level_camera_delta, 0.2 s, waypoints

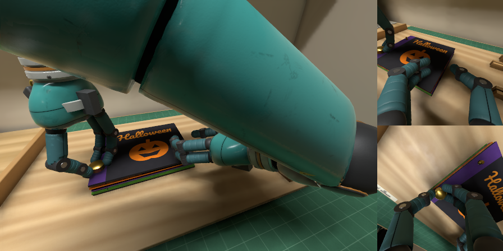R -166 193 202, 0 100 -2, 29 2 96, 13, tips 0 -17 145, 12 11 146, -12 15 146. L -1 190 271, -67 37 65, 70 1 71, 38, tips 0 28 146, 12 -27 147, -12 -26 147. Base. Head -19 30. Camera 246, 0 50 87, 100 0 0

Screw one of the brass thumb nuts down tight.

R501499501500555499487t500525487i500481491m500477490 L500504500499501499502t500500500i500500500m500499499 B500500500 E501497
